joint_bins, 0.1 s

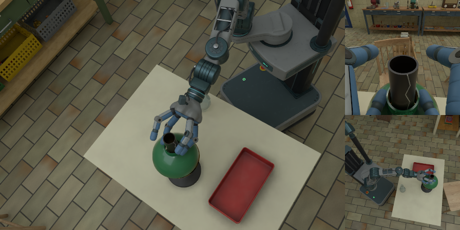R joints 26 -68 20 86 13 -1 139, 743 309 1166, 85 47 -26, 18 -71 -68, 96, tips 0 -63 158, 63 0 158, 0 51 160, -50 0 160. Torso joints 536. Camera 783 689 2143, -9 -43 -90, -86 50 -15

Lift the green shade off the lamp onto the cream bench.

127 130 126 125 128 133 127 129 128 128 128 128 128 128 128 128 128 128 128 128 128
